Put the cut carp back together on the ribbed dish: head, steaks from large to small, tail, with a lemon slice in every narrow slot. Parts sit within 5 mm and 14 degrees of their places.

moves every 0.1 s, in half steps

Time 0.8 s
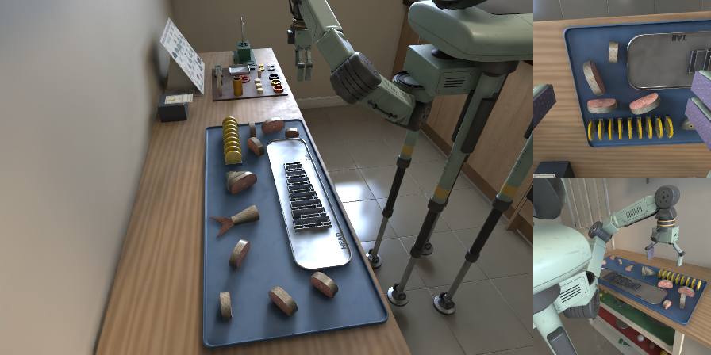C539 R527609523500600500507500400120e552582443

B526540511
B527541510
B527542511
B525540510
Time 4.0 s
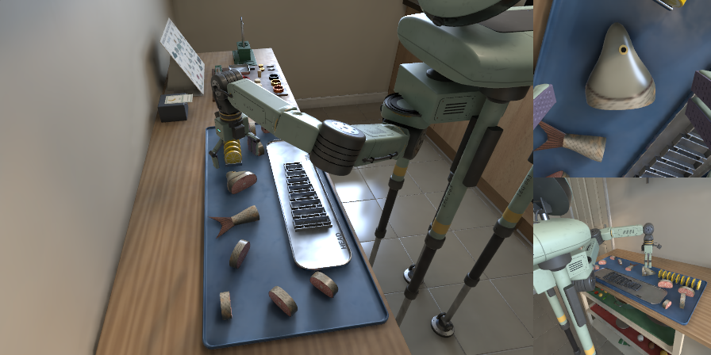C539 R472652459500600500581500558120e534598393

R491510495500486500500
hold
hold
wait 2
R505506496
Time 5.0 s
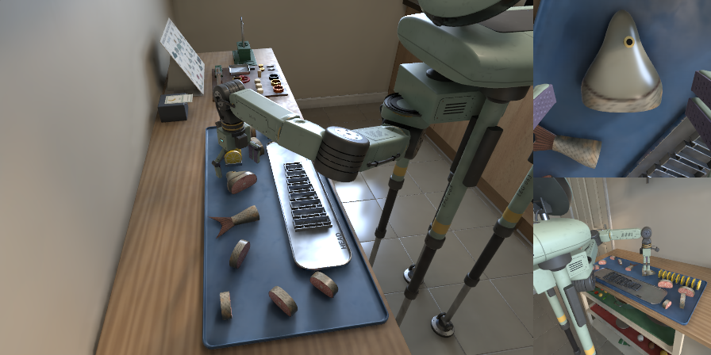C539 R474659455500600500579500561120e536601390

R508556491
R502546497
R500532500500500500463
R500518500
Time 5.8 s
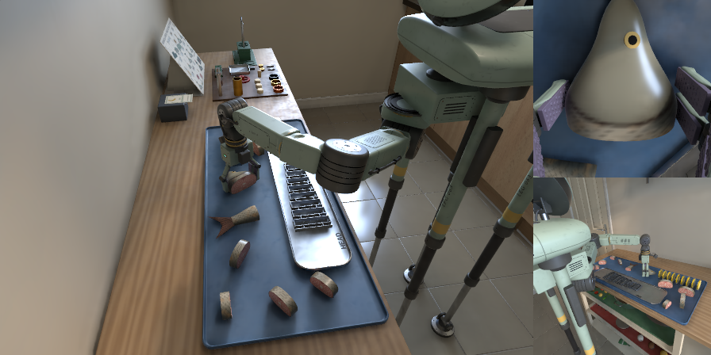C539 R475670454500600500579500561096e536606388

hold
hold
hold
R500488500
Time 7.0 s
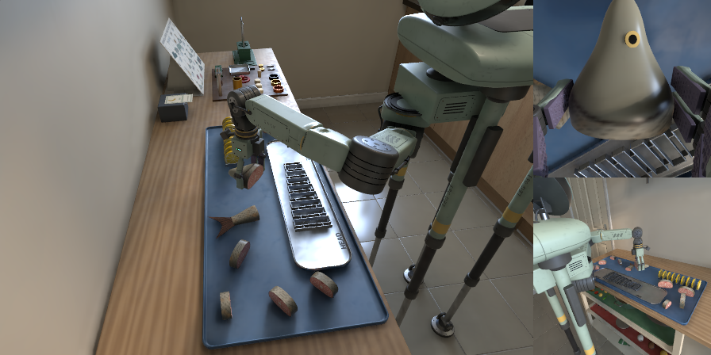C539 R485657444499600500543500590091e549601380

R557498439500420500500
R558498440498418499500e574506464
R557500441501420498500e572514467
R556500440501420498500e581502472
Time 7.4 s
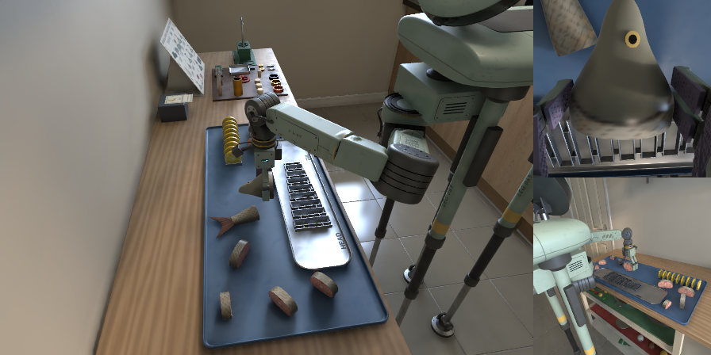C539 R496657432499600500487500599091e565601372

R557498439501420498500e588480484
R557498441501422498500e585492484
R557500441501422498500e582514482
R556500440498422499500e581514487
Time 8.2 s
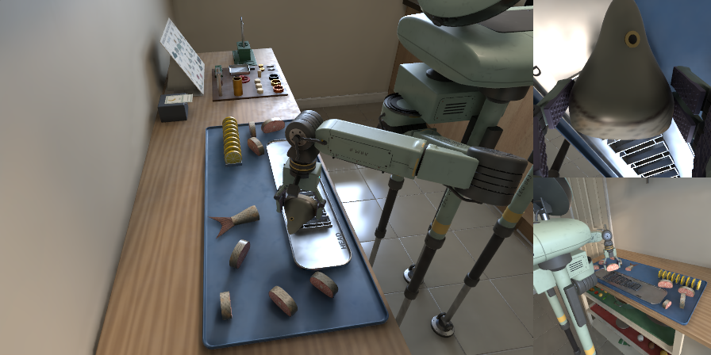C539 R520657407500600501405499530091e602598369

R550502449498430499500e569520503
R540516459498444499500e553522502
R530528471498462499500
R514534485500480500500
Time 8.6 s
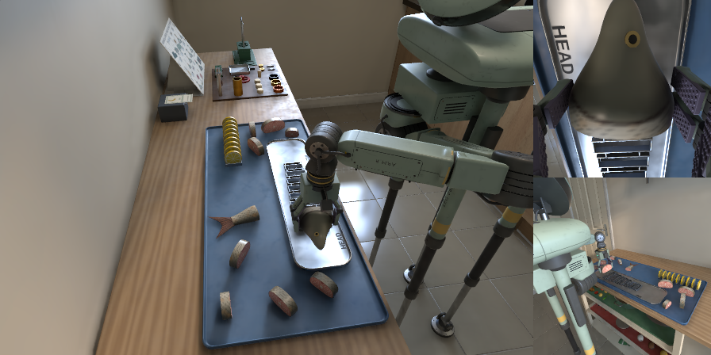C539 R528661398500600500401500489091e614602370

R505530496
R500518500
hold
hold
hold
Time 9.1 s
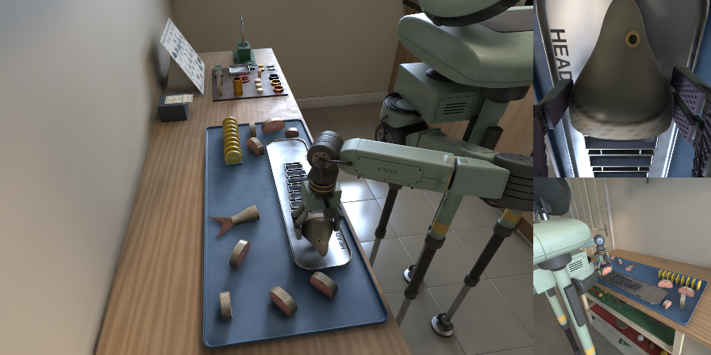C539 R529665398500600500401500487091e615604369

R500500500
R500504500
R500508500
R500508500
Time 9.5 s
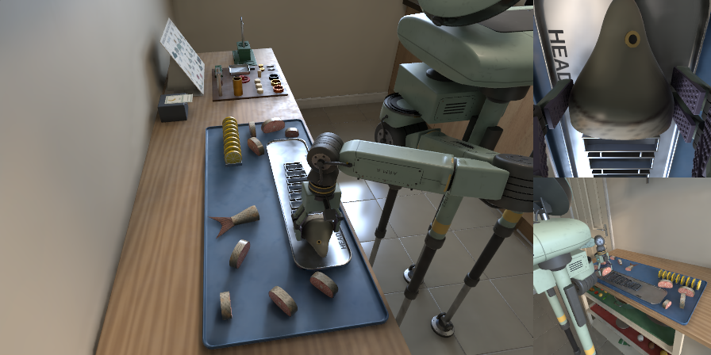C539 R529666398500600500401500487091e615604369

R500508500
R500508500
R500510500
R500508500
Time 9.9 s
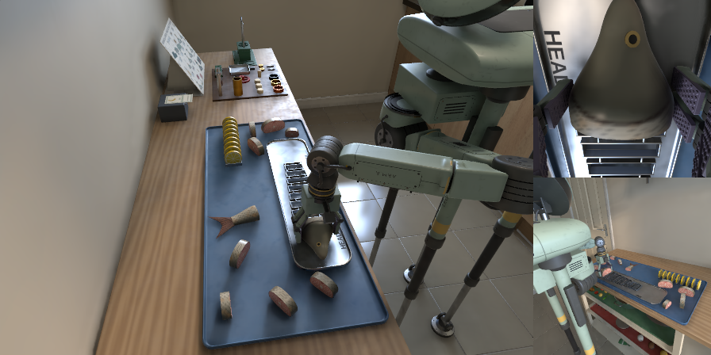C539 R529668398500600500401500487091e615605369

R500504500
R500500500
R500500500
hold
R500502500500500500517
hold
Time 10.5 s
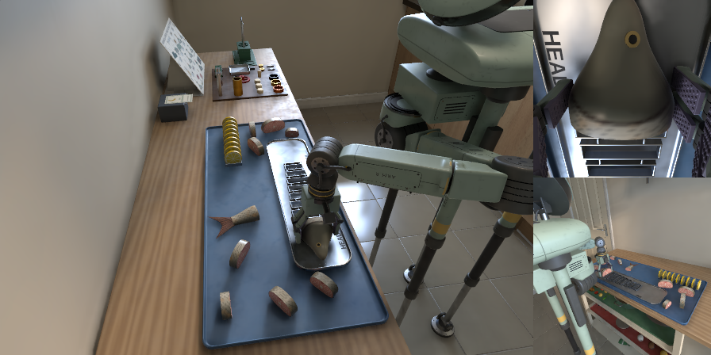C539 R529669398500600500401500487092e615605369

hold
hold
hold
hold
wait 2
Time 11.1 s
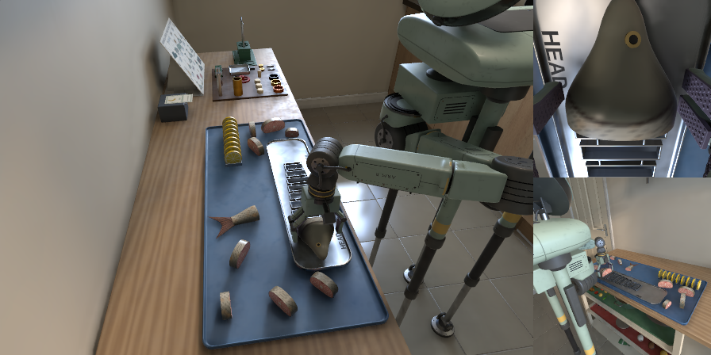C539 R529669398500600500401500487108e615605369

R500486500
R500470500
R500444504
R498428515501502498460
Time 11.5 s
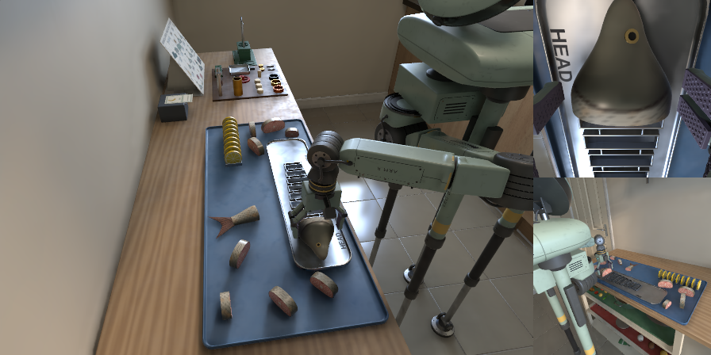C539 R529663398499600500401499487108e615602370

R491432541501510498460
R485452570500520500460
R479474598500528500460e432480496
R474490618500532500460e398510482
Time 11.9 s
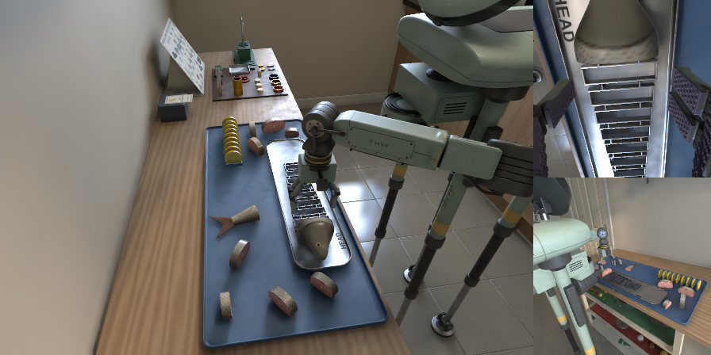C539 R526652411500600500400500499087e607596370

R473500624501532498460e382512486
R473500624501532498460e379494502
R475498628500534500465e363500512
R474498630502534501500e355508521
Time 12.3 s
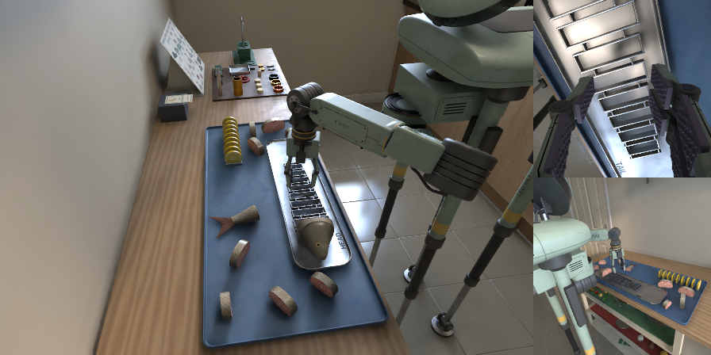C539 R521652436500600499402500522050e582596370

R472500629503534499500e359496537
R473498627503534499500e358502551
R474498625502534501500e358512562
R473500624502534501500e369506574
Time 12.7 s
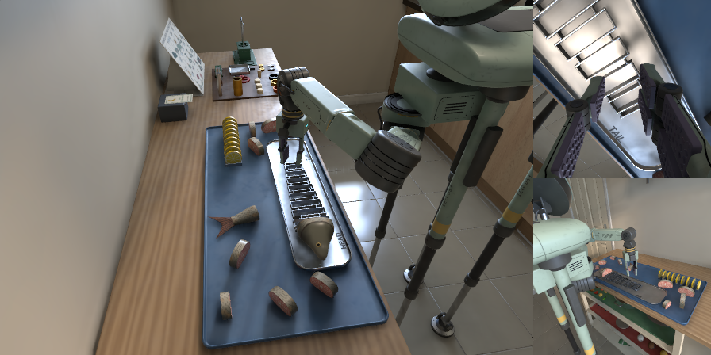C539 R515651462500600499411501545034e552597380

R471500626502534501500e386490589
R473498627502532501500e389506596
R474496625502532501500e392522602
R473498624502534501500e404520610
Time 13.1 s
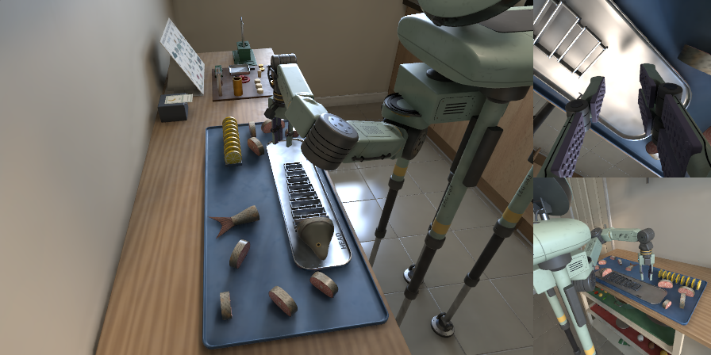C539 R510651488500600499424501565034e528598400

R471500626502534501500e422506614
R472500629502534501500e436500618
R471498626502534501500e450500619
R472498621502532501500e459506616
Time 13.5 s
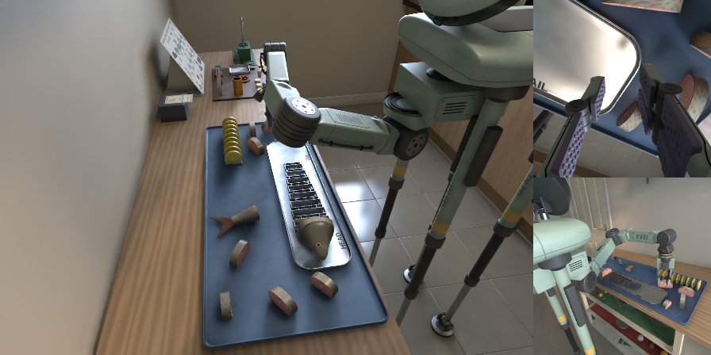C539 R505651514501600499442501581034e513599425

R474498614502530501500e469506610
R477500598502526501500e479508595
R482498571502520504500
R488498542502512504500
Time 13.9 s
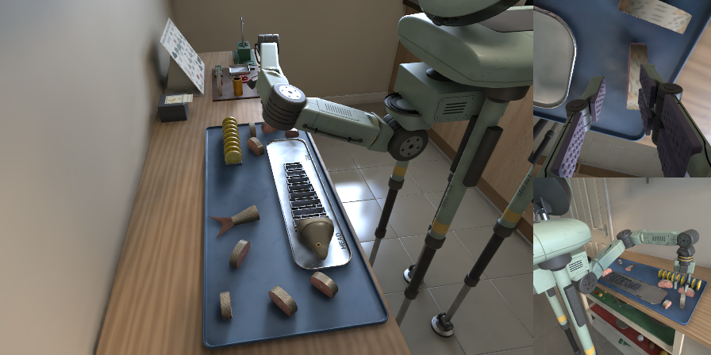C539 R501651533501600499456501590034e509600445

R493498519
R495500504
hold
hold
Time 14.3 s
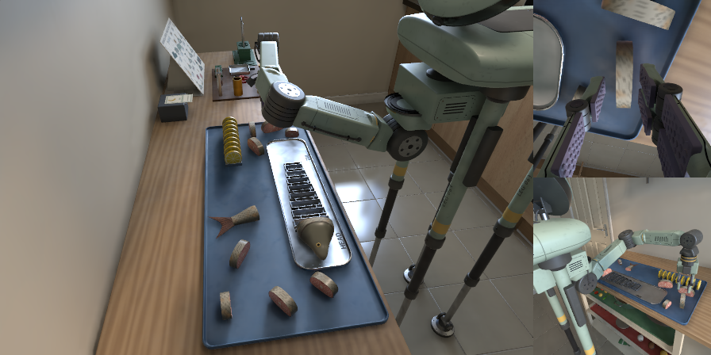C539 R500650537500600500460500591034e508600447

R505508503
R510518506
R515536509
R517546511501502498500
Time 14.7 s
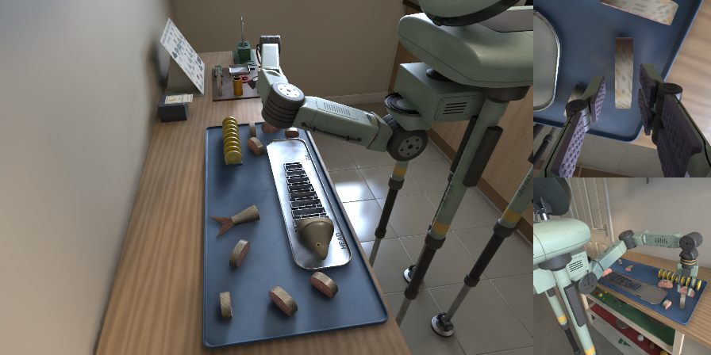C539 R501654538499600500460500591034e508601448

R511542509
R505530503500500500481
R502516501
R500510500
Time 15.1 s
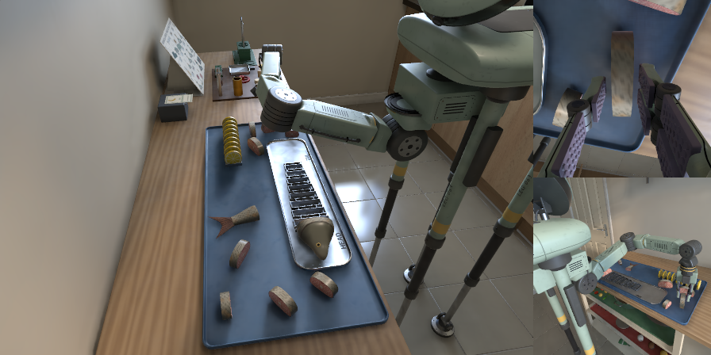C539 R503661539500600500460500592029e507604449

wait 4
R500500500500500500495
hold
hold
R500488500
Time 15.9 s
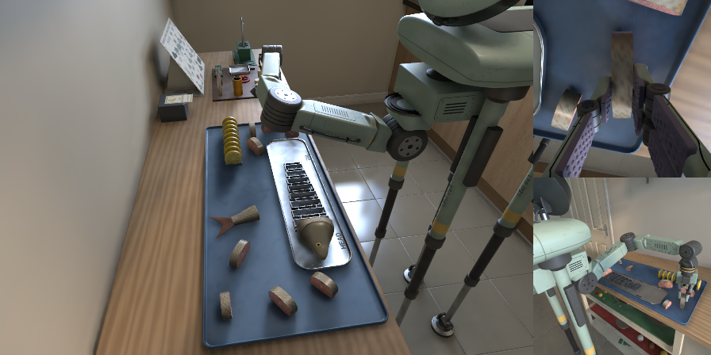C539 R503661539500600500460500592019e507605449

R500472500
R501446498
R501426494
R504426474500502500500
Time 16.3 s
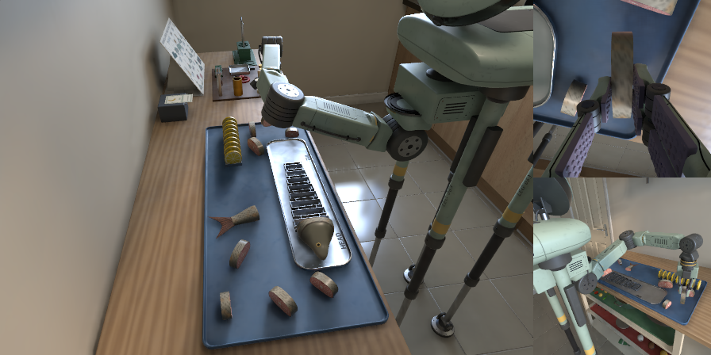C539 R503654539500600500460500592019e508600448

R509444451e510482457
R516470418500504500500
R519488394498506499500
R522500382498508499500
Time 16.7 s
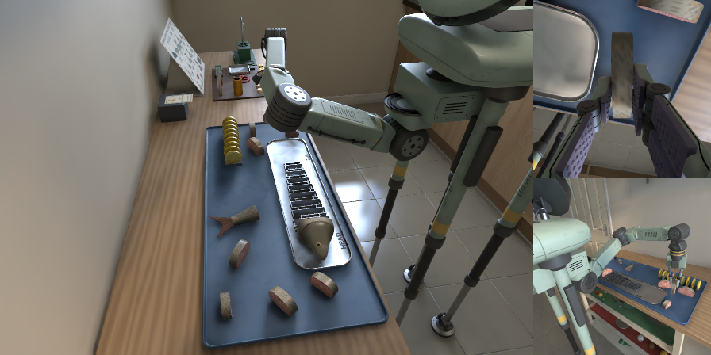C539 R506644523499600501463499593019e511597434

R524500378499508497500
R524502378499508497500e537526387
R523500375498508499500
R522500377498508499500
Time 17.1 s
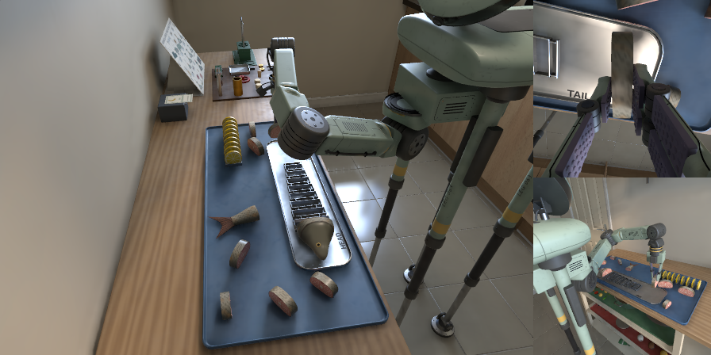C539 R511644498500600501468499595019e520602410

R522500377498508499500e579502391
R523502375498508499500e590502396
R525500377498508499500e603502399
R524500378498508499500e612504407
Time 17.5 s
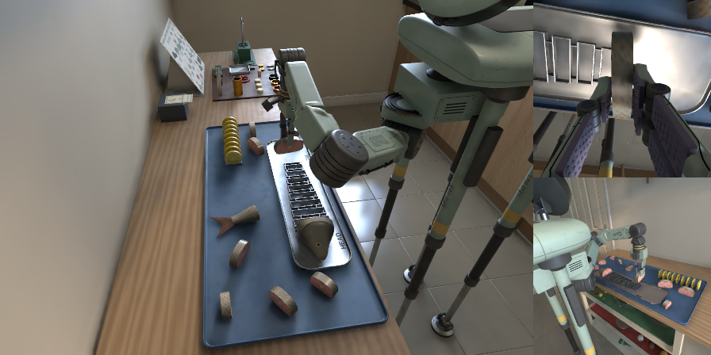C539 R515644473499600501473499596019e537603387

R523500375498508499500e631492414
R524500378498508499500e636492429
R522500377498508499500e638498440
R523500375498508499500e644498453
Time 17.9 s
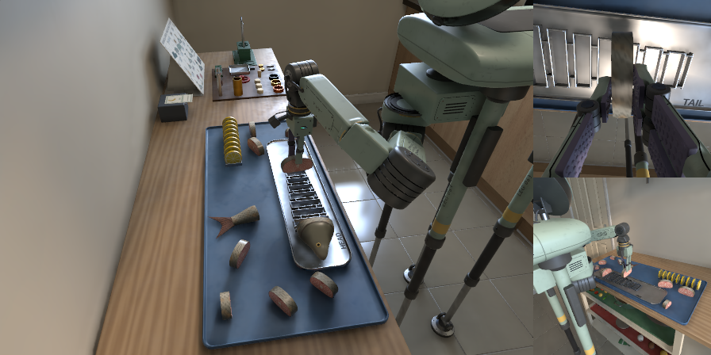C539 R520644451499600501478499598019e565603372

R525500377498508499500e638502468
R524500374498508499500e638500479
R521500379498508499500e626498491
R520506392498506499500e608494501
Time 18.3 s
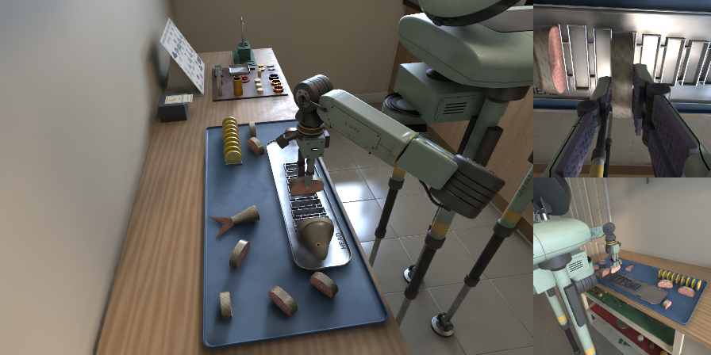C539 R525644423500600501484499599019e593604367

R516514413498506499500e575510500
R510536443
R505556470
R501552491
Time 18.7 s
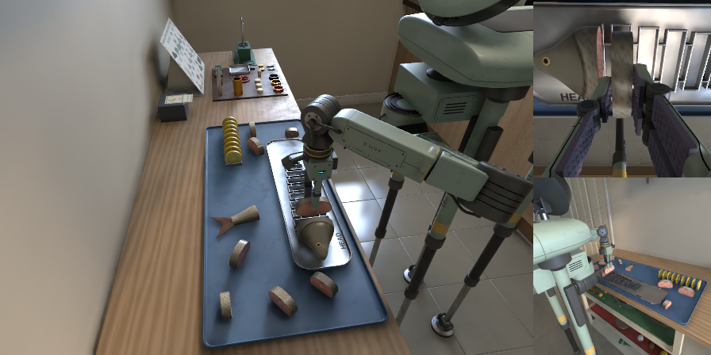C539 R527651410501600500487500599019e604608366

R498536499499500502500
R500518500
hold
R500500500
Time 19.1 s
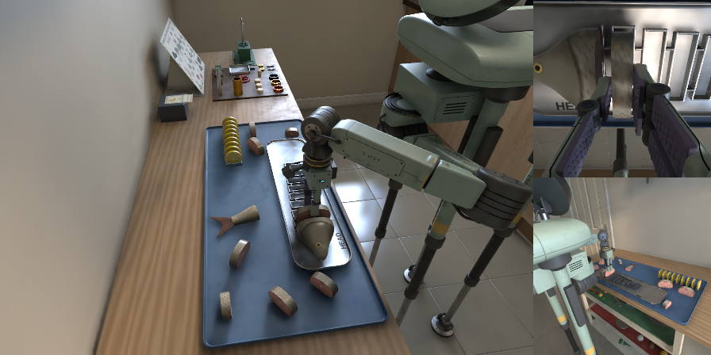C539 R527656410500600500487500599019e605610366

hold
hold
R500502500
R501504503
R501508503
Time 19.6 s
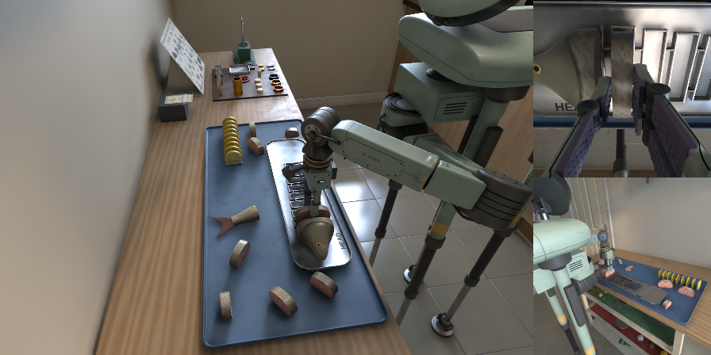C539 R527657410500600500487500599019e605611365

R502510501
R500510500
R500510500
R500510500
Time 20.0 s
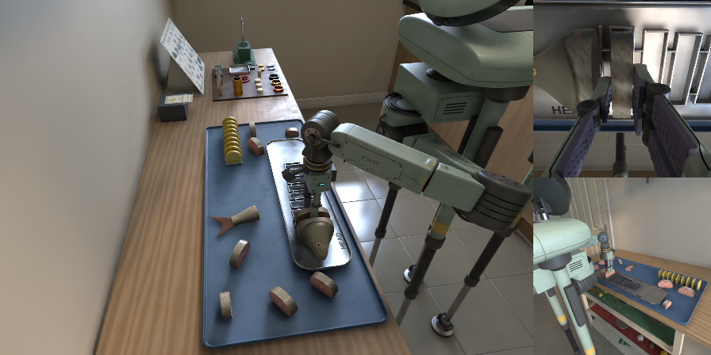C539 R527659410500600500487500599019e605612365

R500510500
hold
R500502500
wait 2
R500500500500500500510
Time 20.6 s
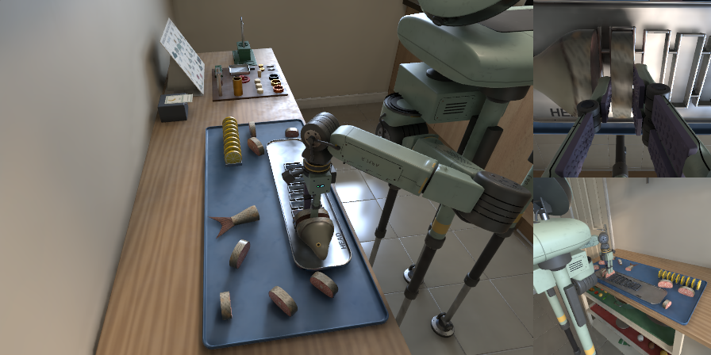C539 R527660410500600500487500599019e605612365

R500500500500500500505
hold
hold
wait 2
R500488500
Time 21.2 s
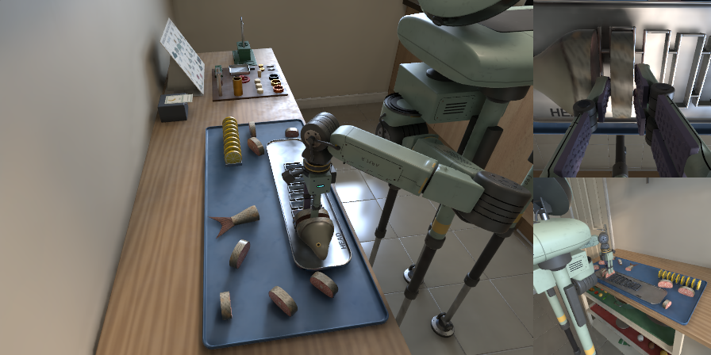C539 R527660410500600500487500599024e605612365

R499474502
R495456511500504500500
R489450526500508500500
R476462554500518500500
